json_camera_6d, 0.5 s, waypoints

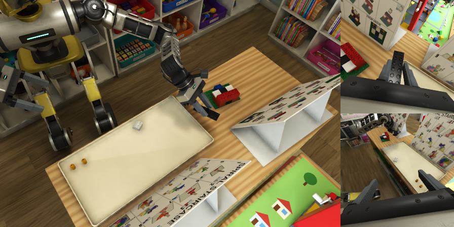R -401 -57 815, 79 29 53, 20 71 -68, 110. L 132 -15 951, 61 69 39, -49 72 -50, 31. Camera 902, 4 -55 -83
{"right": {"position": [-0.401, -0.057, 0.815], "rotation": [0.573, -0.647, -0.503, 0.199, 0.705, -0.680], "gripper": 0.110}, "left": {"position": [0.132, -0.015, 0.951], "rotation": [0.625, -0.112, -0.773, -0.488, 0.716, -0.499], "gripper": 0.031}}

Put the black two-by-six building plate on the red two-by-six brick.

{"right": {"position": [-0.401, -0.057, 0.815], "rotation": [0.574, -0.647, -0.502, 0.199, 0.705, -0.680], "gripper": 0.110}, "left": {"position": [0.179, -0.071, 0.986], "rotation": [0.713, -0.426, -0.557, 0.068, 0.833, -0.549], "gripper": 0.000}}
